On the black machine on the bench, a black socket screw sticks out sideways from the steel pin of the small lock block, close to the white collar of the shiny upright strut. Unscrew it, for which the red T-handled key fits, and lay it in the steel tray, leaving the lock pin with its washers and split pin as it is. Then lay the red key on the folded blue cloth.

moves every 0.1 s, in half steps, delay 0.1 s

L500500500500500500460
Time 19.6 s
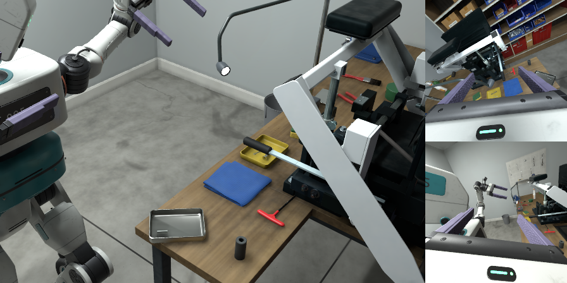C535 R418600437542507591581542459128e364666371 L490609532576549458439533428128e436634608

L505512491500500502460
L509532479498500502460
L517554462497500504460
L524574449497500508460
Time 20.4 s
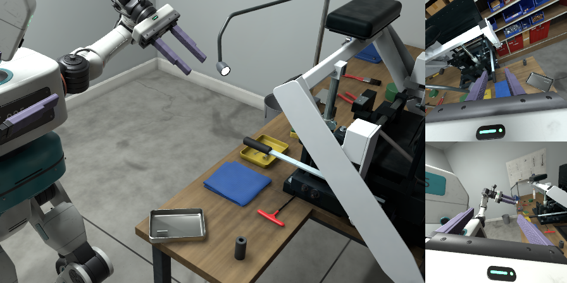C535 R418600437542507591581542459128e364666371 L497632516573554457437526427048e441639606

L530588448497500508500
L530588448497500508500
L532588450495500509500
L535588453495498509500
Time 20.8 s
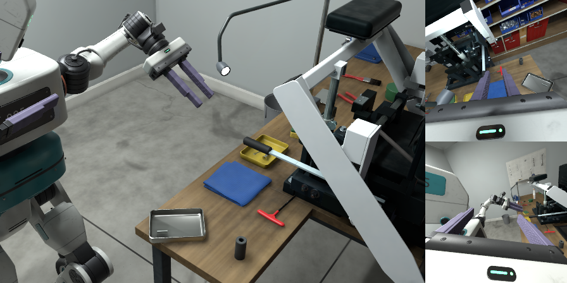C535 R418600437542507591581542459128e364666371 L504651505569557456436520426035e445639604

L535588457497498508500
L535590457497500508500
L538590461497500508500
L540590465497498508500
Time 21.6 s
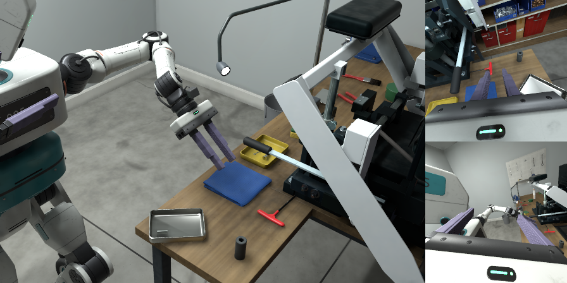C535 R418600437542507591581542459128e364666371 L519688489562563454435508425035e461649593

L544590478497500508500
L544590478497498508500
L538580481497498506500
L530564484499498504500
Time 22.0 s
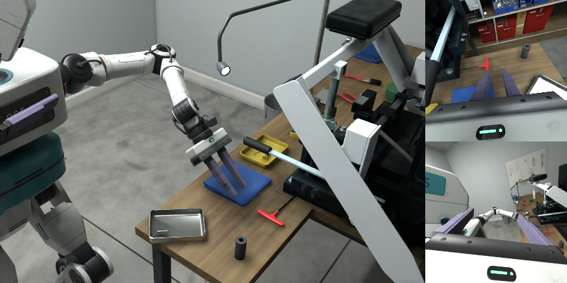C535 R418600437542507591581542459128e364666371 L529710483558566452435502424035e466658587

L519538492499500504500
L508514497
hold
L500500500
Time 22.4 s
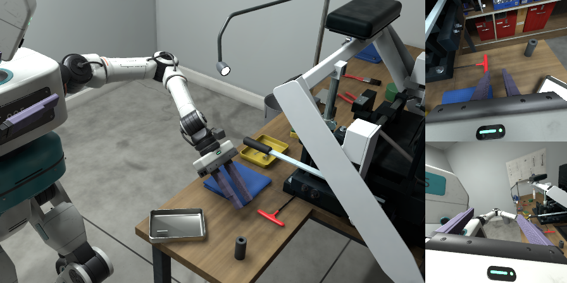C535 R418600437542507591581542459128e364666371 L533717481556567451435500424035e468663584

hold
L510502501
L524508501
L540516499e510506485
L554522499e513510478
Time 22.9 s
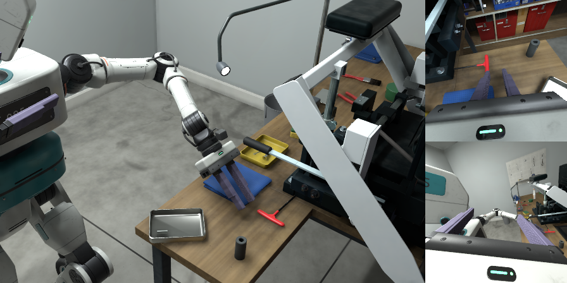C535 R418600437542507591581542459128e364666371 L535718481556567452435500424035e468664583

L552524498e511514478
L540526499
L526520501
L516514500
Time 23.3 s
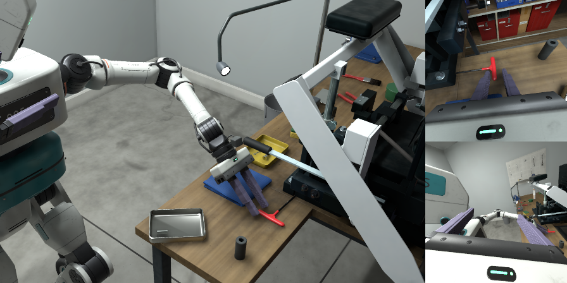C535 R418600437542507591581542459128e364666371 L546723481556567452435499424035e471666578

L508508499
L502504500
hold
hold
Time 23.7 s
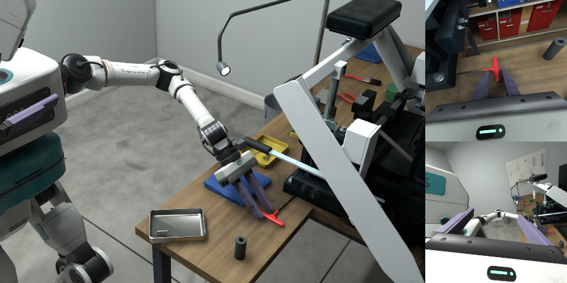C535 R418600437542507591581542459128e364666371 L548725481556567451435500424035e471667577

L500500500500500500465
hold
hold
hold
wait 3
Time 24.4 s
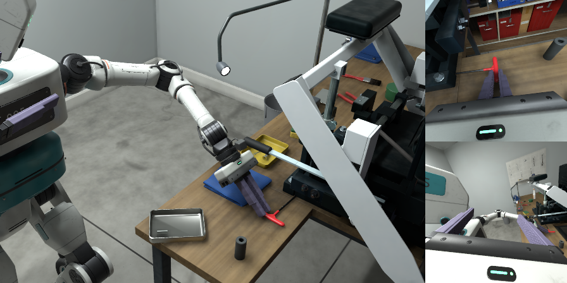C535 R418600437542507591581542459128e364666371 L548725481556567452435500424014e471667577

hold
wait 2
R511510495499504506460 L491496493
R523524487496508513460 L480488482
R534536480492510519460 L462474468
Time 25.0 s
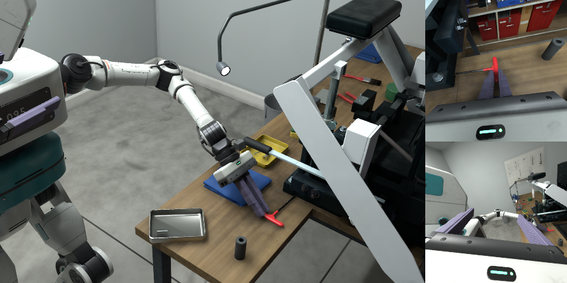C535 R420602436543509590579544457128e364666371 L546725480556567451435500424013e471667577

R543542477493512523500 L444464457
R547546474491516523460 L435460450
R545548472491516523460 L431458448498502500500
R545548472491516525464 L427456445496510499500
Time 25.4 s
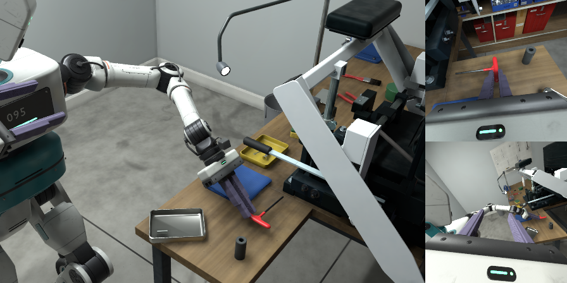C535 R429611431549522584567553447061e362663369 L534717470556567451435500424013e472668575

R545546474491516525500 L424456443492518499500
R545546474491516525500 L424456441488526498500e502490502
R545546474491516525500 L422456441484530498500
R545548472491516525500 L427458447484532498500
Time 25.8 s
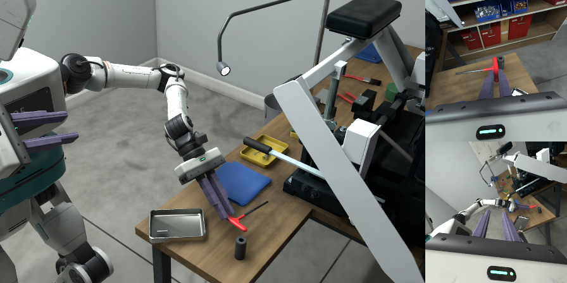C535 R438620426552535578551560438035e362659369 L520708459551563441426497432013e473668573

R543548473491516525500 L431462450484532498500
R543546473491514525500 L436462452482534498500
R543546473491514523500 L436462454482534498500
R543546475491516523500 L436464455481532496500
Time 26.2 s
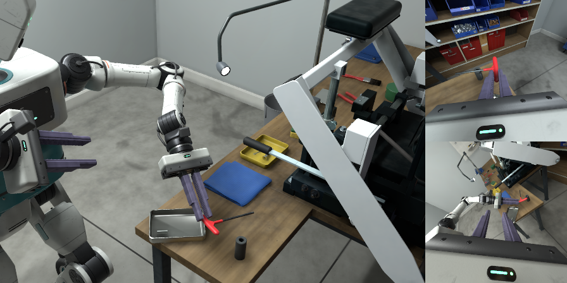C535 R449632419551552568530564429035e365654369 L503698447533552421411490456013e473667574

R541546473491516525500 L434464456483532496500
R541546473491516525500 L432464456484534498500
R543546473489516524500 L434462456484534498500e510492487
R541546473489516524500 L434460456482532498500e514490480
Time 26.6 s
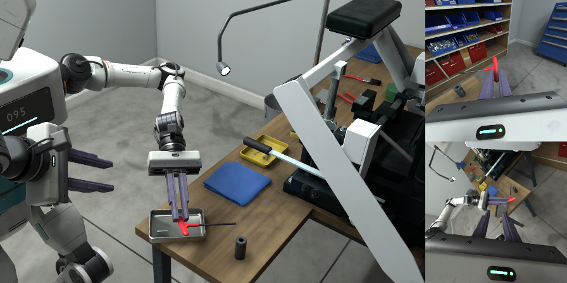C535 R458642414548566558509562422035e370649371 L488691437513541410403488481013e474667573

R541544473491516525500 L434462458484532498500e513498478
R541546473491514525500 L435462460483532496500e513504472
R541544473491514523500 L433462460483532496500
R539544473491516523500 L433464460484534498500
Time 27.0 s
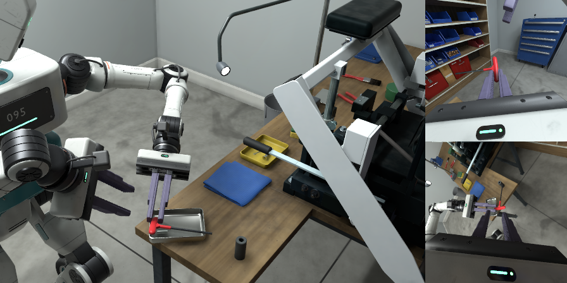C535 R467652408539578549489557418035e378644376 L474682428491529405401490506013e477667568

R539542473491516523500 L435464462484532498500
R532536478492512519500 L446468468484526498500
R524526485494510513500 L459476479488520498500
R513514490495506507500 L476486489494512499500
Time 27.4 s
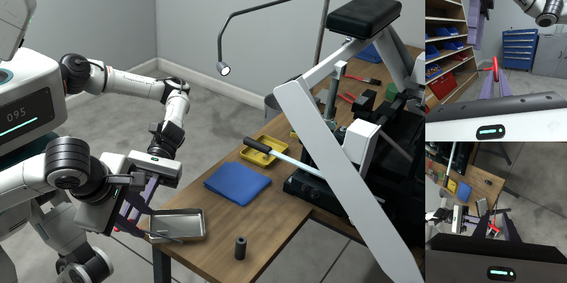C535 R474660402531586541472549417035e387638384 L461675420471519406404493528013e478673559

hold
hold
hold
R505510505
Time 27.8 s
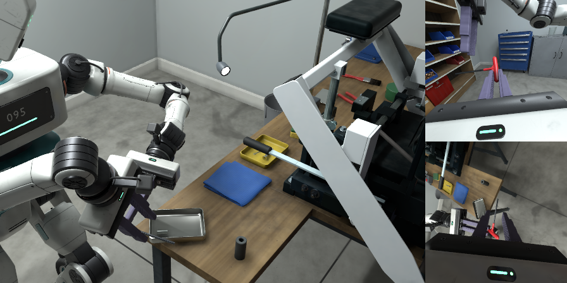C535 R475661402530587539470547417035e389637386 L459674419468517407405494532013e478675556

R507522511
R512536515
R514542518
R515544520
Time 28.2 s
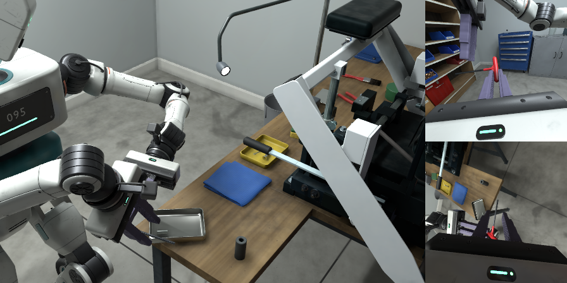C535 R477667404530587538470547417035e390639386 L459674419468518407405494531013e478675556

R515544520
R512536517
R509526511
R505514505
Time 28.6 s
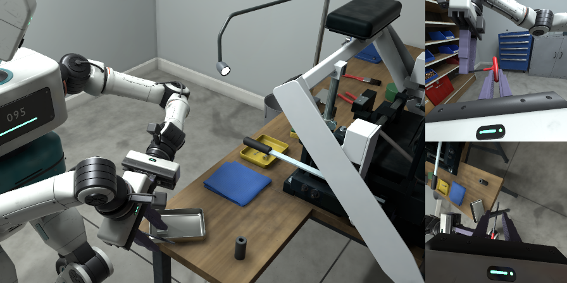C535 R480675408530587539470547417035e391645386 L459674419468518407405494531013e478675556

hold
hold
hold
R500500500500500500465
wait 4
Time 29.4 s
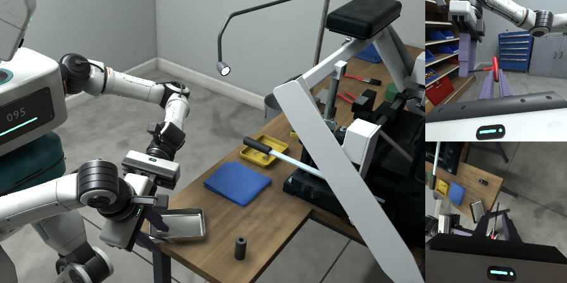C535 R481677409530587539470547417035e391646387 L459674419468518407405494531013e478675556

hold
hold
hold
hold
hold
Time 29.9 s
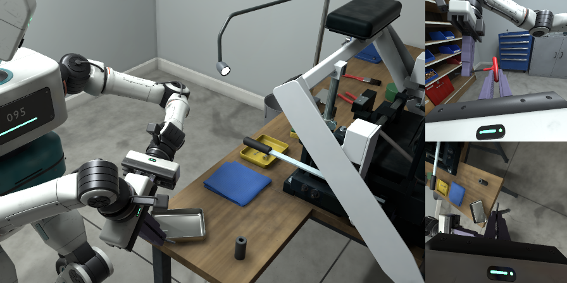C535 R481677409530587539470547417004e391646387 L459674419468518407405494531013e478675556

L500500500500500500522
hold
hold
hold
hold
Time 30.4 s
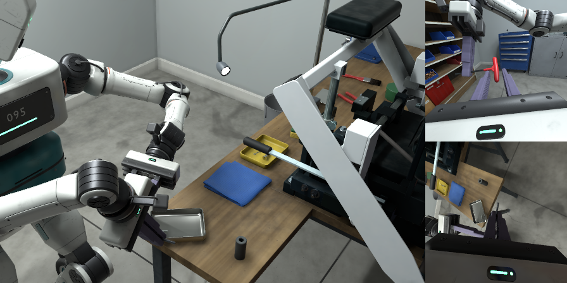C535 R481677409530587539470547417004e391646387 L459674419468518407405494531035e478675556

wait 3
L506496519
R502500500502500500500 L513494541498498502500
R506498501505500495500 L521496554495492509500
R511500505509500489500 L527500553492488519500
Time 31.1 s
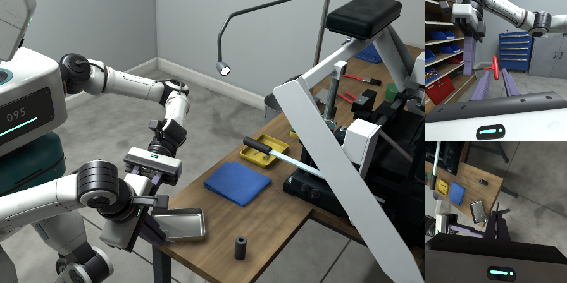C535 R481677409530587539470547417004e391646387 L460674422468517407405494531035e477675561

R517500506512500484500 L523506539491484525500
R523500507516498480500 L517510522489482526500
R525498507519498475500 L516512514489480526500
R525498507519500475500 L516514512489480528500
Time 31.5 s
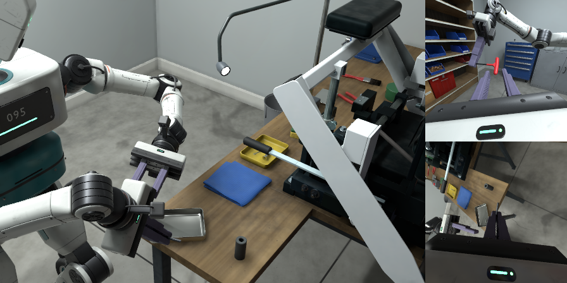C535 R484677410539580546476557422004e389651384 L466674432478506403404480520035e470678572

R523498509517500478500 L514514512489480528500
R523498509517500478500 L515514510487480528500
R523498507519498475500 L517512506487480528500
R523498507519498475500 L518514502489480528500
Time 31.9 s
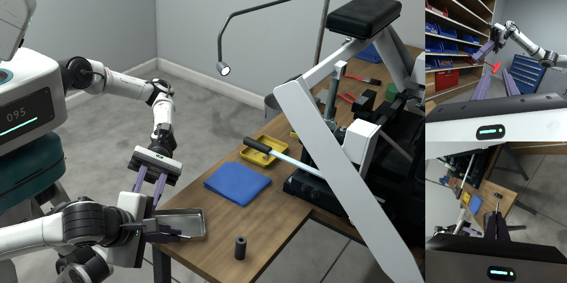C535 R489676411550567555487569429004e385660382 L469677435491496400407464510035e463686577

R523498505517500478500 L518514498489480526500
R523498505517500478500 L517512494489480526500
R523498507517498478500 L517512490489480528500
R523498507519498475500 L518514486489480528500
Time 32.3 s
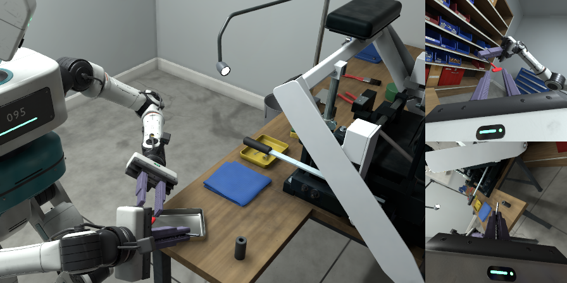C535 R495676413561546565502581441004e384668384 L473680435510487401417444499035e455696575

R521496505519500475500 L518514482489480528500
R521496504517500478500 L519512477489480528500
R521496505517500478500 L519512475489480528500
R521496505517500478500 L519514475489480526500
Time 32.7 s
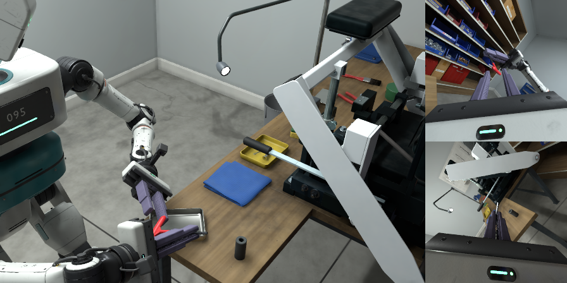C535 R499675414566525570518586452004e384676388 L477683431528482405431428493035e448706568

R517498504516500482500 L513512478493482521500
R510498503510500487500 L510508485494488517500
R506500501505500493500 L507502493497494508500
R502500502502500498500
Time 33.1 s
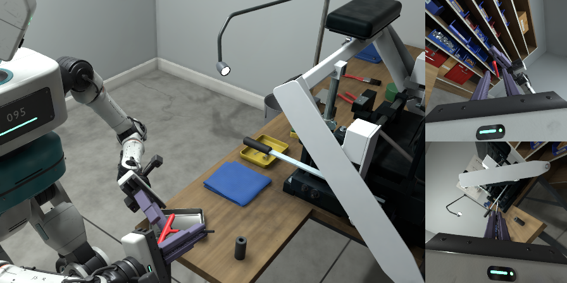C535 R503675415569508572530588462004e387680392 L480685426542482411445417491035e442714559

R500498500 L500498500500500500500
hold
hold
hold
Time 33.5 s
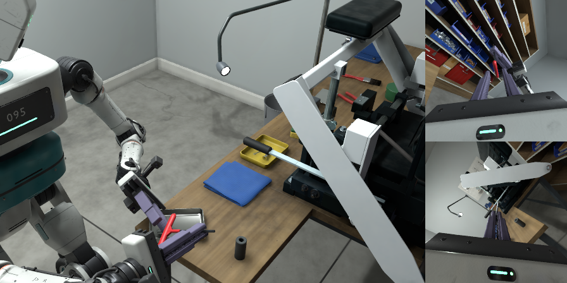C535 R503675415569507572531588463004e387680393 L481685426543482412446416491035e441714559

L506498487
L512494470
L521492455
L524490449
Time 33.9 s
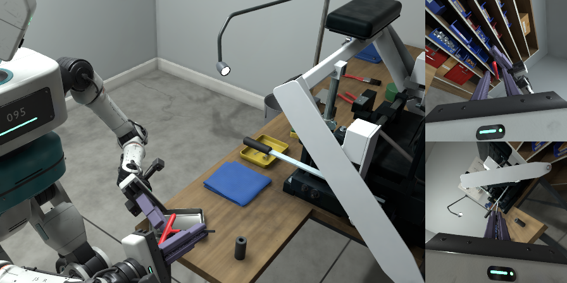C535 R503675415569507572531588463004e387680393 L483685422543482411446416491035e443714555

L523490455
L516492466
L508496483
hold
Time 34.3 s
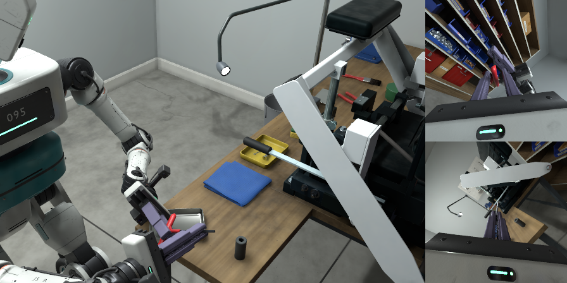C535 R503675415569507572531588463004e387680393 L487683413543482412446416491035e449713546

L500500500
hold
L500500500500500500465
hold
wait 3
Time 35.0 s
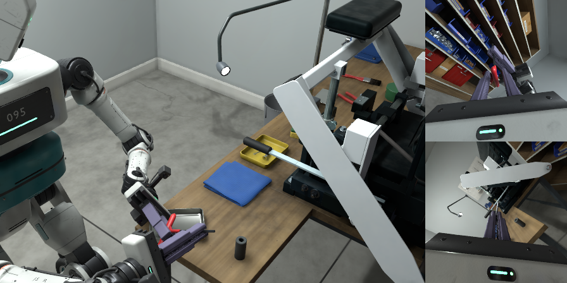C535 R503675415569507572531588463004e387680393 L487683413543482411446416491035e449713545

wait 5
R500500500500500500532
hold
hold
hold
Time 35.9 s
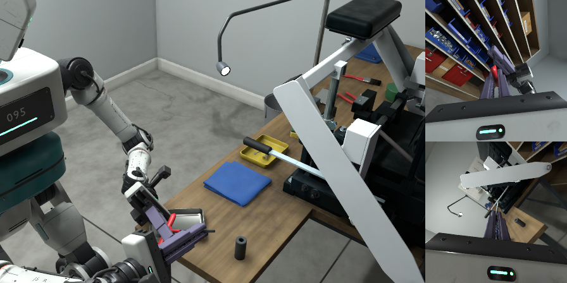C535 R503675415569507572531588463004e387680393 L487683413543482411446416491010e449713545

hold
hold
hold
hold
R491498489 L513496508500492504500
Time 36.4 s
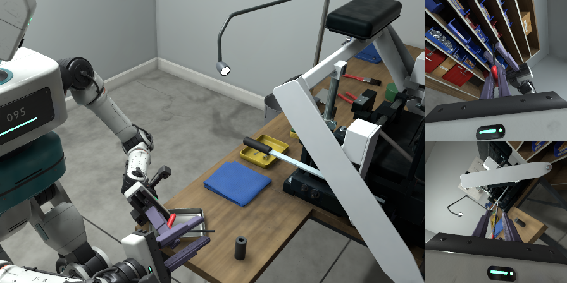C535 R503675415569507572531588463036e387680393 L487683413543482411446416491010e449713545

R479494478 L530492518501482508500
R472478469 L546488527503474510500
R470460467 L556486531503468512500
R479438476e494482483 L559486535504466514500
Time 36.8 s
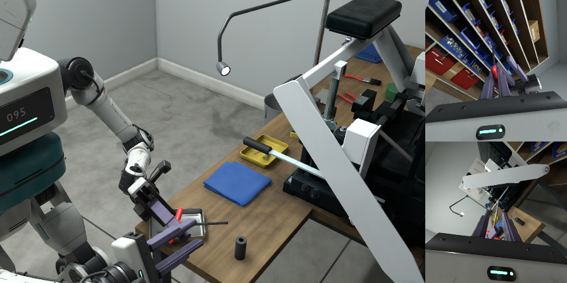C535 R499671410569507572531588463036e384680390 L495681417556487418454413482010e450713544

R490424487 L559486537504466516500
R497416492 L557484539504466516500
R497418490 L557486539504464516500
R495418493 L557486537504464514500
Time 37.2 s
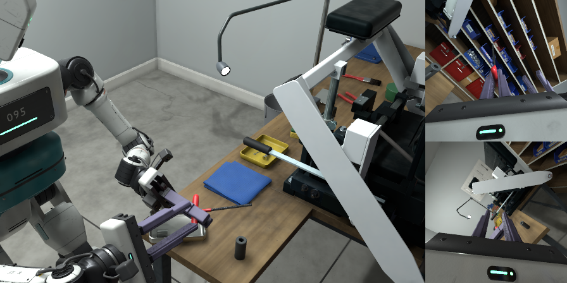C535 R497657407569507572531587463036e384674386 L506678424574495433468410471010e450713538

R497420492 L557488537504466514500
R497432494 L557486539504466514500
R498450496 L555486540504466514500
R500474498 L553486540504464516500
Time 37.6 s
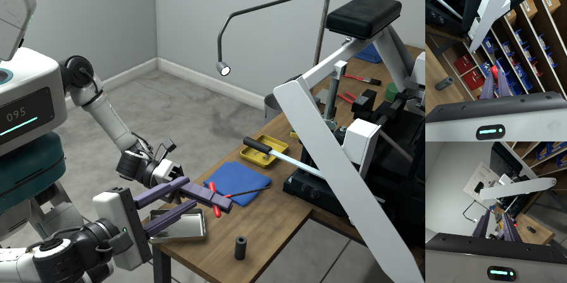C535 R496639406569507572531588463036e386665384 L520675434590507457489408462010e451712527

L553486540504464516500
L553486540506466513500
L551486540506466513500
L552484542504466514500
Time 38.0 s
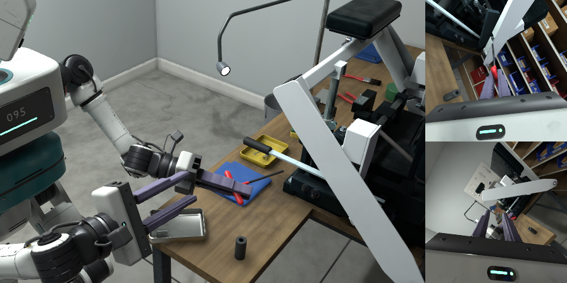C535 R496637405569507572531588463036e386662384 L532672443597518482510410458010e454707514

L554484542504466514500
L558488543504470514500
L560490545503474512500
L557492541501484506500
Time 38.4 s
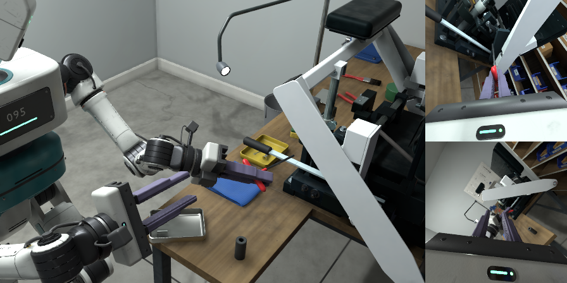C535 R496637405569507572531588463036e386663384 L542669451596528504527412460010e458697504

L553496534500494502500
L541498525
L530500516
L515500508
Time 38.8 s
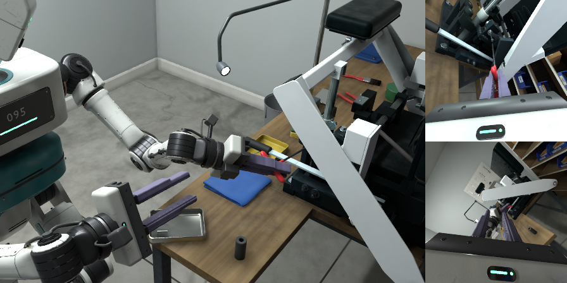C535 R496637405569507572531588463036e386663384 L554668459594531511533414462010e463693505

L504500503
hold
hold
L504498501
L510496503
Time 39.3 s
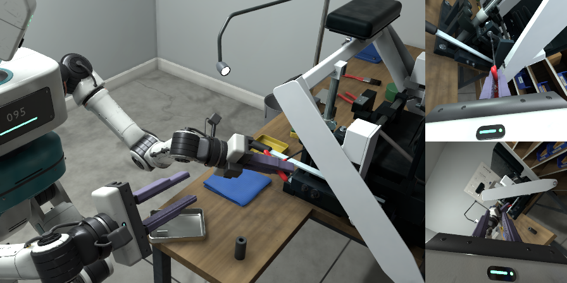C535 R496637405569507572531588463036e386663384 L555668460595531511533414462010e463693506

L510496503
L506498503
L505500505
L505500505
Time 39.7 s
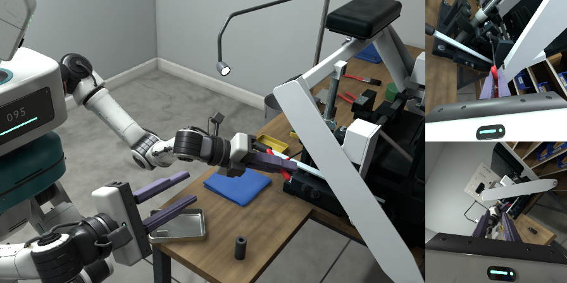C535 R496637405569507572531588463036e386663384 L557668460594531511533414462010e464692506

L502502504
L502504504
L502506504500498500500
L500506504
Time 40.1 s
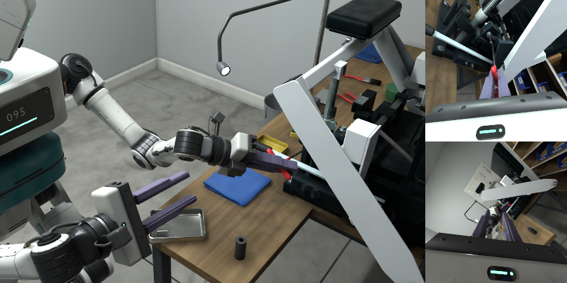C535 R496637405569507572531588463036e386663384 L557668461595530511532414462010e464692506

L501502506
L501498506
L499496508
L499498508
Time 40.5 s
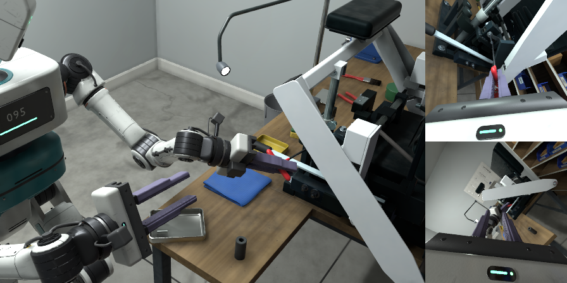C535 R496637405569507572531588463036e386663384 L557668461595531511533414462010e464693506

L506502503500488500500
L516502498500480500500
L520500498500478500500
L520500498500480500500
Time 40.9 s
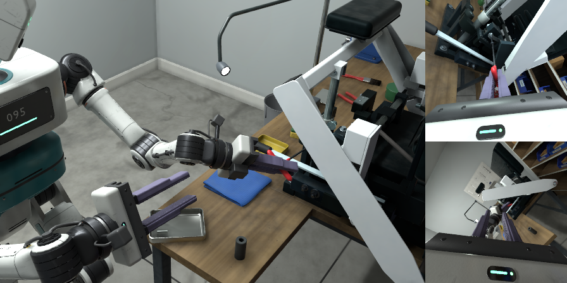C535 R496637405569507572531588463036e386663384 L558668461593531518535414464010e464690503

L520500502500482500500
L519498504500486500500
L515498508500492500500
L509500511500496498500
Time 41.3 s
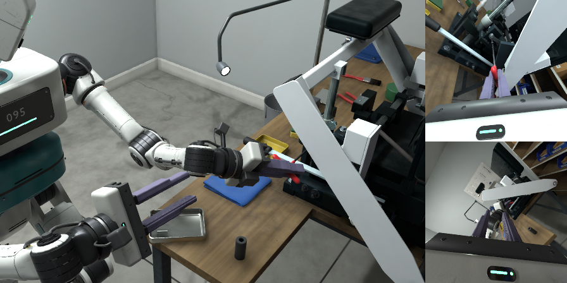C535 R496637405569507572531588463036e386663384 L561668459590531530540414469010e465682496

L507500511
hold
L507500509
R500500502 L502500504
